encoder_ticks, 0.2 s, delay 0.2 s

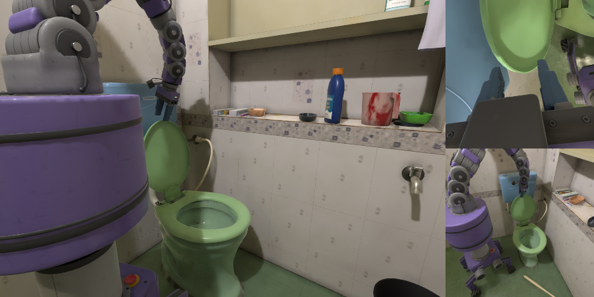R joints 12 15 -12 25 61 15 -23, 551 85 824, 6 38 -93, -31 -87 -37, 47. Torso joints 20. Base. Camera -323 -450 930, 93 27 -26, 28 -96 0
2186,2217,1907,2329,2740,2222,1784,47,20,0,0,2048

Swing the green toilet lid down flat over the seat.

2172,2218,1891,2318,2751,2229,1837,47,20,0,0,2048
